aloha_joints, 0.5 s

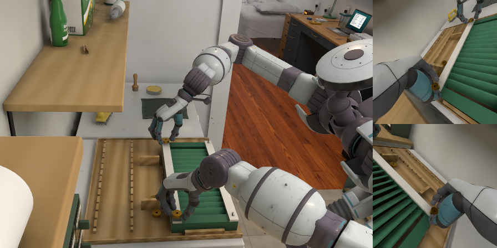R joints 146 56 -104 118 70 -60 52, 744 -168 83, 4 1 -100, 95 30 4, 30, tips 21 33 153, 34 83 155, 8 83 154. L joints 134 65 -89 112 89 -58 10, 741 245 83, 2 -1 -100, -79 62 -3, 28, tips 22 -34 153, 34 -82 155, 9 -82 154. Torso joints 270. Base. Camera 873 1059 825, -14 -87 -48, -99 12 7
[2.331, 1.141, -1.555, 1.954, 1.548, -1.005, 0.180, 0.23, 0.022, -0.034, 0.153, 0.034, -0.082, 0.155, 0.009, -0.082, 0.154, 2.545, 0.984, -1.810, 2.063, 1.226, -1.048, 0.903, 0.25, 0.021, 0.033, 0.153, 0.034, 0.083, 0.155, 0.008, 0.083, 0.154, 0.270, 0.000, 0.000, 0.000]

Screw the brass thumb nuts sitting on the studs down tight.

[2.353, 1.082, -1.574, 2.093, 1.099, -1.295, 1.065, 0.24, 0.021, -0.033, 0.153, 0.034, -0.082, 0.155, 0.009, -0.083, 0.154, 2.435, 1.006, -1.705, 1.879, 1.797, -0.907, -0.142, 0.25, 0.021, 0.032, 0.153, 0.034, 0.083, 0.155, 0.009, 0.084, 0.155, 0.271, 0.000, 0.000, 0.000]
